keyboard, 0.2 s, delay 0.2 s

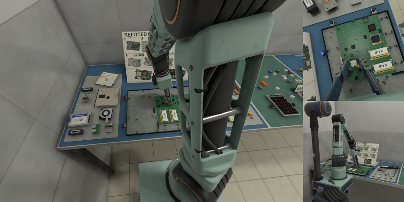R 91 512 422, 26 97 2, 10 0 -100, 36. Base. Head -6 52. Camera 1398, 0 79 62, 100 0 0

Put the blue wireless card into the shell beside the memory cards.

> z12
